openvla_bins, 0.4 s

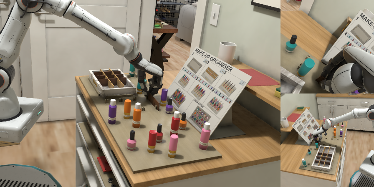R 41 -6 1556, -3 91 42, 93 -14 35, 0, tips 21 55 176, 34 77 178, 9 77 178, -14 57 92, -30 55 83. Camera 668, 8 -91 -40

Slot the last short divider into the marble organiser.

129 113 121 128 128 128 0 128 128 128 128 128 128 128 128 128 128 128 124 128 129 125
